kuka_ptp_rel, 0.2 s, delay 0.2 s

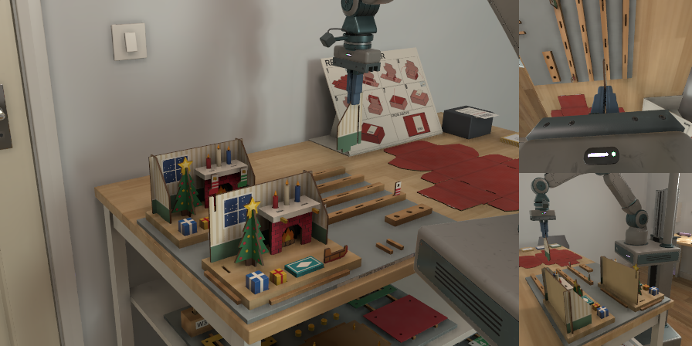R joints -14 35 -1 82 1 63 84, 625 132 233, 1 0 -100, 94 33 1, 3. Torso joints 539. Camera -577 711 549, 90 -26 -36, -27 -96 1

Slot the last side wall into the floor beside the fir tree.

PTP_REL {A1 -1.56, A2 -2.33, A3 1.87, A4 2.62, A5 -1.18, A6 -0.48, A7 -3.97}
GRIP(0.0)
